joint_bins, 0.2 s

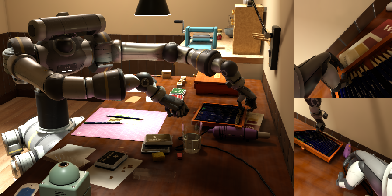R joints 129 -6 -84 64 69 -45 38, 776 272 66, -10 32 -94, 76 63 14, 9, tips 14 24 91, 15 55 92, 6 36 63, -9 34 55, -18 33 49. L joints 135 65 -96 53 74 -55 39, 794 627 23, -5 -4 -100, -73 -68 7, 1, tips 13 -28 90, 16 -46 92, 5 -37 53, -9 -36 47, -18 -36 42. Torso joints 41. Camera 1783 -490 545, -81 50 -30, 53 85 -1

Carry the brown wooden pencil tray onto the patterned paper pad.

137 149 122 149 140 129 129 29 128 128 128 128 128 128 128 128 128 128 128 128 128 128 128 124 116 131 99 139 132 108 0 128 128 128 128 128 128 128 128 128 128 128 128 128 128 128 129
